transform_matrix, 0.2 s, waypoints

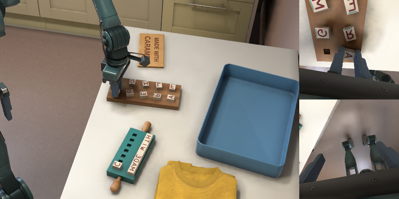R 413 57 325, 0 0 -100, 0 -100 0, 110. L 242 515 32, -1 0 -100, 55 -83 0, 22. Camera 1152 -94 1120, -54 44 -72, 60 80 4
right matrix: 1.000 -0.001 0.000 0.413 -0.001 -1.000 0.000 0.057 0.000 0.000 -1.000 0.325; gripper: 0.110
left matrix: 0.832 0.554 -0.009 0.242 0.554 -0.832 -0.001 0.515 -0.008 -0.004 -1.000 0.032; gripper: 0.022

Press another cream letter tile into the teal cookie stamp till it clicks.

right matrix: 1.000 0.003 0.000 0.412 0.003 -1.000 0.000 0.057 0.000 0.000 -1.000 0.324
left matrix: 0.781 0.624 -0.008 0.253 0.624 -0.781 -0.001 0.509 -0.007 -0.005 -1.000 0.066; gripper: 0.012
